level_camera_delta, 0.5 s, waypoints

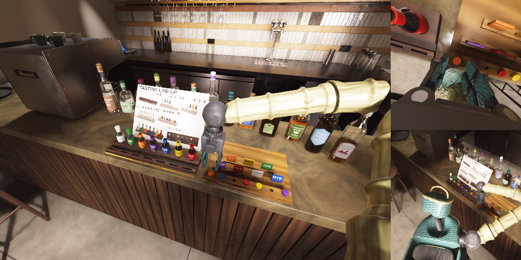R 66 518 483, 0 100 0, 95 0 -32, 39. Base. Head -16 36. Camera 616, 0 59 81, 100 0 0

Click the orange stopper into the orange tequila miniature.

R502558498500500499500 B500500500
